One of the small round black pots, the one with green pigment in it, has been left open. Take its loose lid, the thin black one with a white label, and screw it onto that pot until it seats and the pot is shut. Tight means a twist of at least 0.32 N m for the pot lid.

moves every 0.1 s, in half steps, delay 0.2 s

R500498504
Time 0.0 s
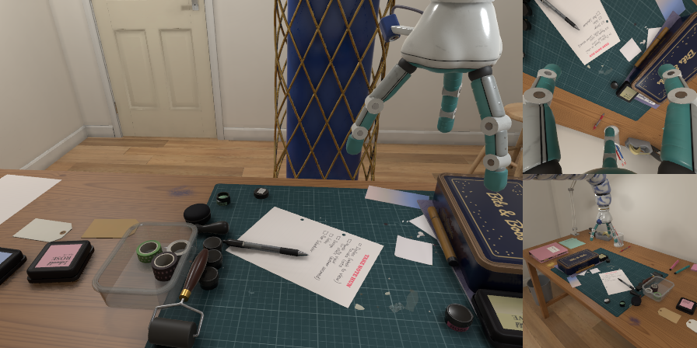C530 R546546342500600500600500490142t500418647i571541647m429541647e534454404

hold
R500496504e493510504
Re491512505
Re492502502
Rt500501500i499500500m501500500e496488497
R496502506500498500500t500512500i490494500m510494500e492498502
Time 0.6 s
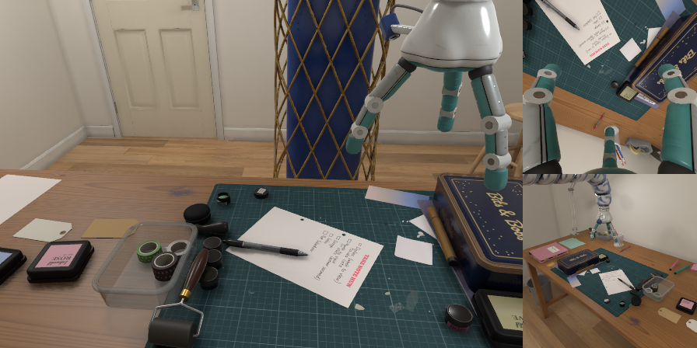C530 R546546342500600500600500490142t500418647i571541647m429541647e533457404

R490504512501496502500e482534514
R488506520500494500500t500511500i491495500m509495500e473566527
R488510524500494500500t500507499i491495499m509495499e475562531
R488508522499492498500t500506500i491495500m509495500e478542522
R485514528500490500500t500505500i491495500m509495500e478538522
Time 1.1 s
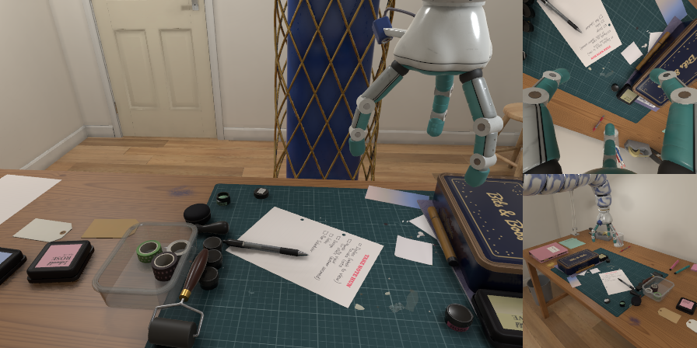C530 R544547344500600500600500493120t500432647i559534647m441534647e530465408

R476516532500486500500t500506500i490494500m510494500e478550531
R469524545500484500500t500507500i490494500m510494500e480566544
R461528551500480500500t500508500i490494500m510494500
R456528556500478500500t500508500i490494500m510494500
R453534562502476499500t500508500i490494500m510494500
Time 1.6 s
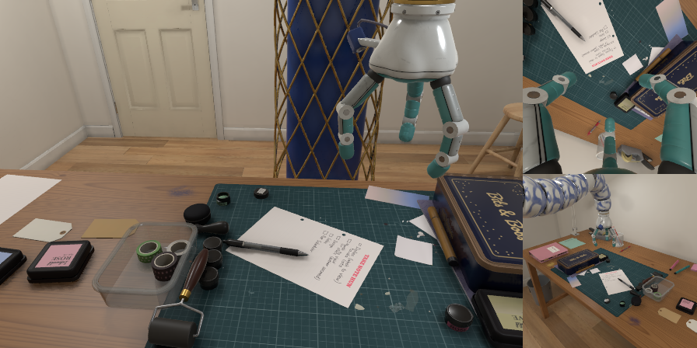C530 R537552352500600499600500505088t500443647i543525647m457525647e526478416

R448536566500474500500t500508500i490494500m510494500
R443538569501472502500t500508500i489494500m511494500
R440544577501470502500t500511500i489494500m511494500
R440544577501468502500t500512500i495497500m505497500e491564567
R441546579501468502500t500512500i495497500m505497500e497556569
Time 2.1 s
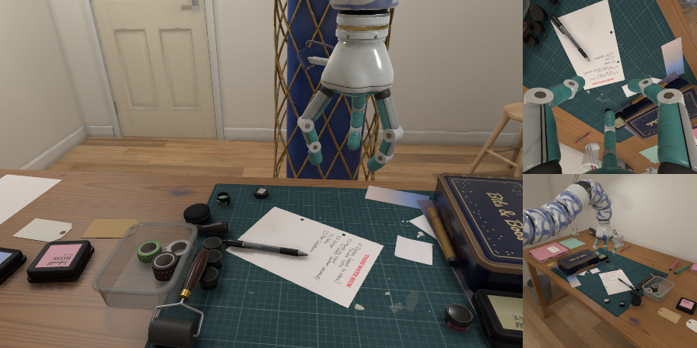C530 R526559365500600499597500523060t500454647i530517647m470517647e523495431

R440542577501468502500t500512500e501546564
R440544577503470501500t500506499i489494497m511494497e500542563
R440546577503470501500t500503500i499500500m501500500e496544563
R440548575501470502500t500502500e499540559
R441550575501468502500t500502500i504502501m496502501e500538558
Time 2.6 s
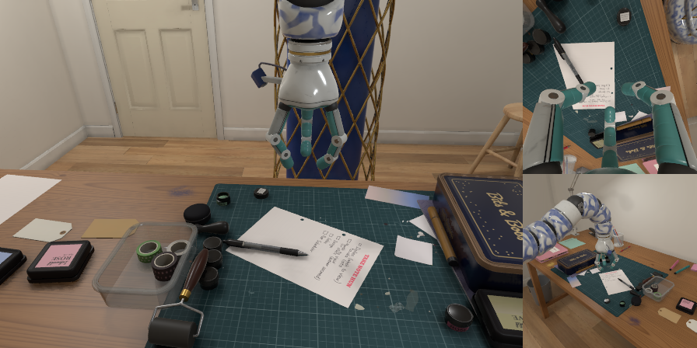C530 R513569381501600500589500545037t500469646i521512646m479512646e523507446

R445556573501468502500e504534556
R447558567501468502500e503528550
R456560560501472502500e501528542
R463552546500476500500
R475542535500482500500
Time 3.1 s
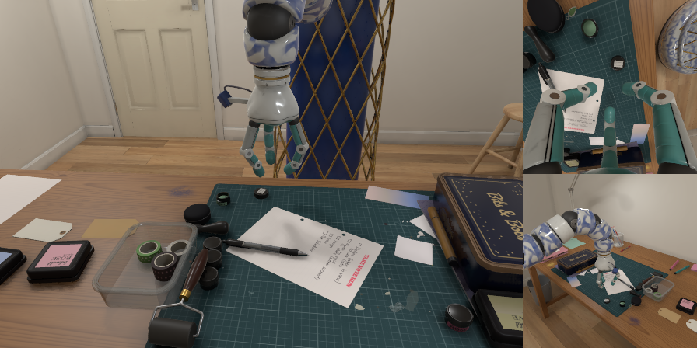C530 R500581396500600500576500565042t500470646i525514647m475514647e523514458

R483534529500486500500
R491520518
hold
hold
hold
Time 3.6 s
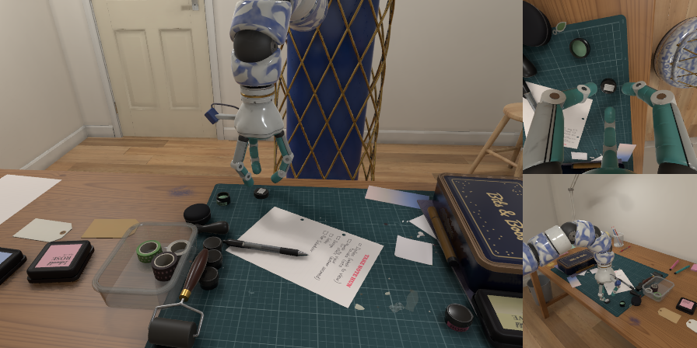C530 R496588401500600500569500572042t500470646i525514647m475514647e521519463

hold
hold
R503496501
hold
R503496501
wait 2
R502518499
R504536498
R503542496
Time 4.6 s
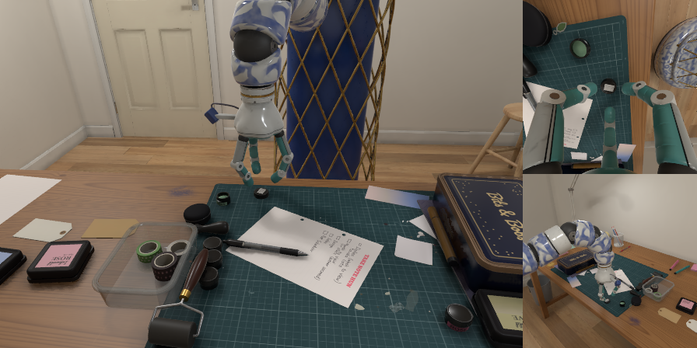C530 R496589401500600500570500572042t500470646i525514647m475514647e521519462

R504532498
R500520500
R501514502
hold
hold
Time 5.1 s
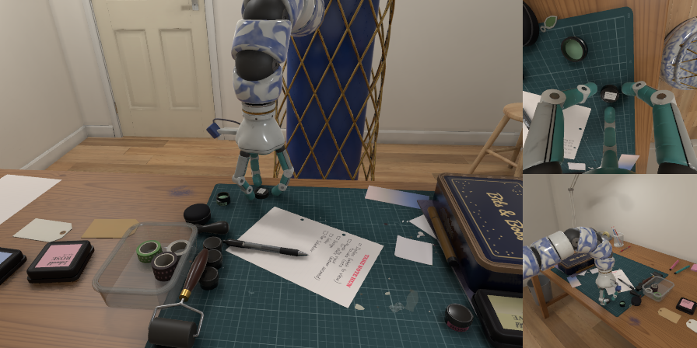C530 R496596401500600500570500572042t500470646i525514647m475514647e519522463

R501500502
Rt500505500i496498500m504497500
hold
Ri496498500m504498500
Rt500505500i496498500m505498500
Ri496498500m505498500
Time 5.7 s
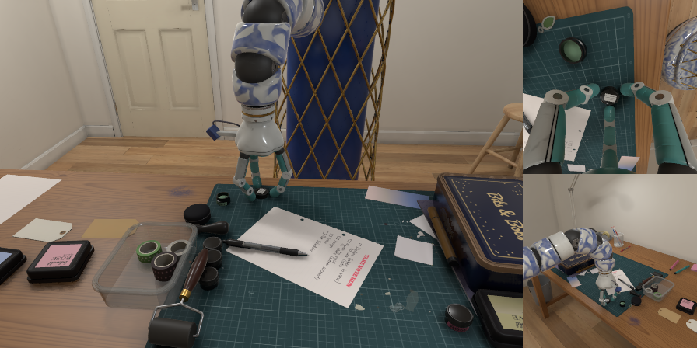C530 R496596401500600500570500572034t500475646i522513646m478512647e519522463

Rt500505500i496498500
Rt500505500i496498500m504497500
Rt500501500i499500500m501499500
Rt500503498i495497497m506497497
Rt500505497i493496496m508495496
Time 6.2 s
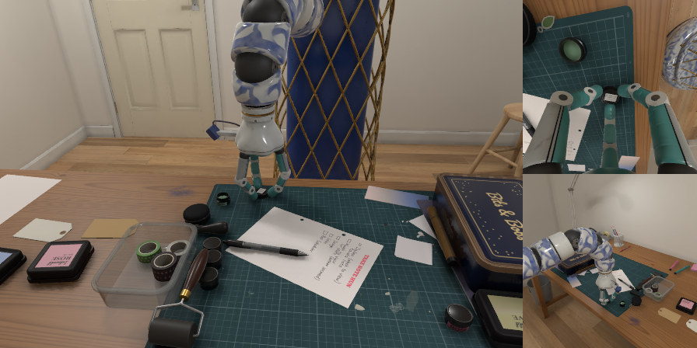C530 R496596401500600500570500572026t500479647i519511647m482511647e519522463

Ri493496497
Rm506496497
Ri494496498
hold
hold
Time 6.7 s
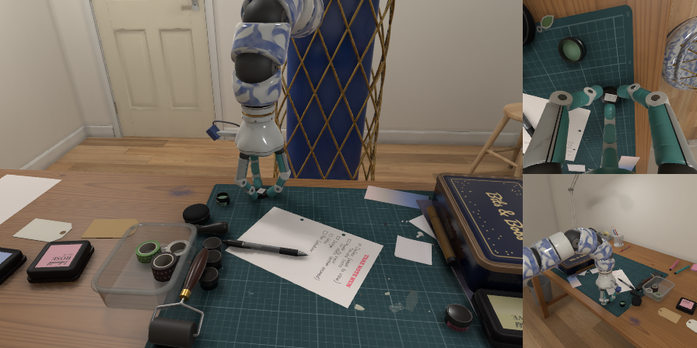C530 R496596401500600500570500572025t500480646i518511646m483510646e519522463

R503486501500504500500
R500472500500508500500
R487462497500512500500
R471462492501514502500
R455472487501516502500
R444484483500516500500
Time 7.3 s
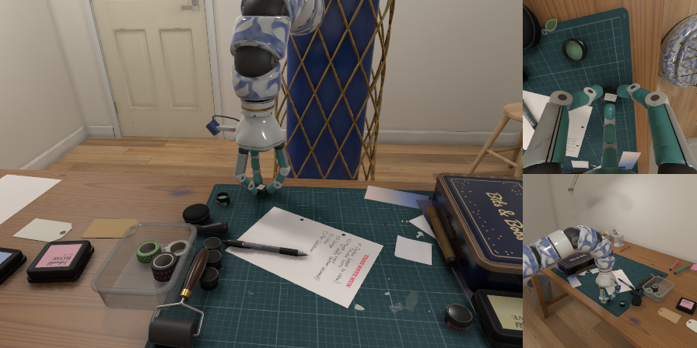C530 R494591400500600500574500568024t500480646i518510646m483510646e519520462

R437494482500518500500
R440498483500516500500
R449500488500514500500
R461500490500510500500
R474502493498508501500
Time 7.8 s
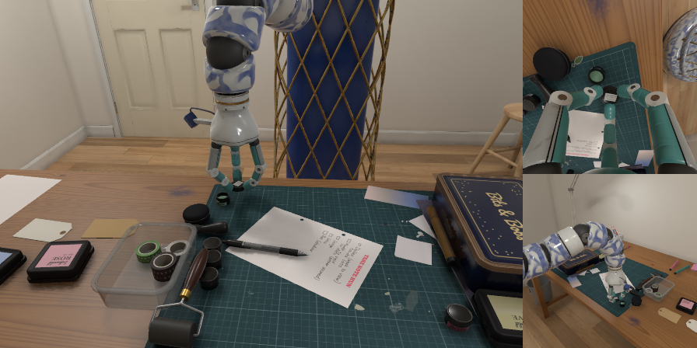C530 R482590396500600500581500558024t500480646i518510646m483510646e508518456

R484502495498506501500
hold
Ri494496497m506497497
hold
hold
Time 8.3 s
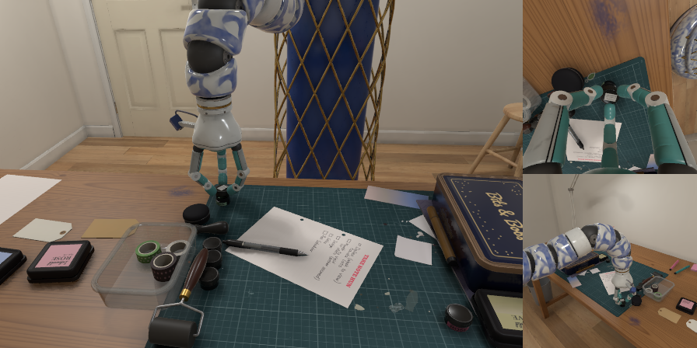C530 R478590395500600500584500555024t500480646i518510646m483510646e505518455

R502500504487500502500e522508525
R504502507472500503500
R505506513464500505500
R504508516466500504500
R500504509477500503500
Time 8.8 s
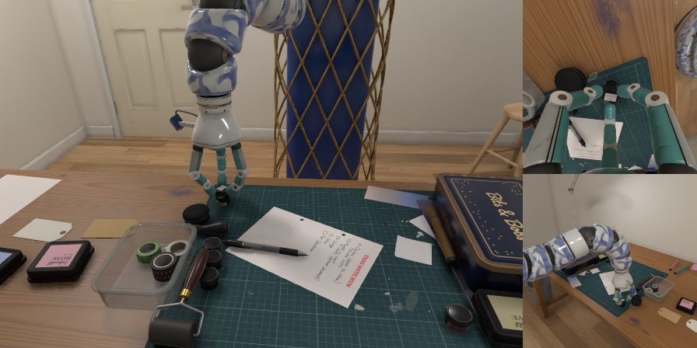C530 R478591395499599488584507554024t500480646i518510646m483510646e510521462

hold
R499498498
R500498496
R502498495501500502500
R501498493504500500500
